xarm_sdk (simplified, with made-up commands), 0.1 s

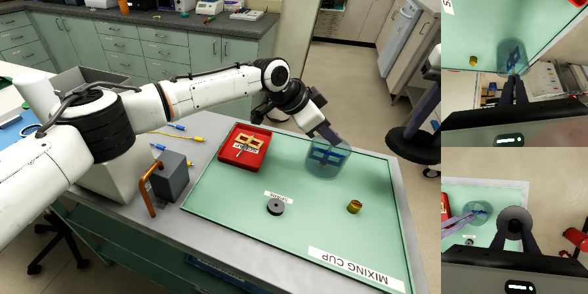R 557 -345 178, 0 0 -100, -33 -94 0, 35. L 599 -199 116, 20 -72 -67, 96 26 0, 7. Camera 152 13 465, 72 12 -68, 16 -99 0
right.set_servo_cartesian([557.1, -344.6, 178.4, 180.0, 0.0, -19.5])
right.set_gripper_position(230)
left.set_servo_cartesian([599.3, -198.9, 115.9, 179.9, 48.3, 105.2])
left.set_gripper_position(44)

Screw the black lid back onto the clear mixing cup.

right.set_servo_cartesian([557.1, -344.7, 178.8, 180.0, 0.0, -19.5])
right.set_gripper_position(165)
left.set_servo_cartesian([599.4, -199.0, 115.1, 179.9, 48.2, 105.2])
left.set_gripper_position(284)
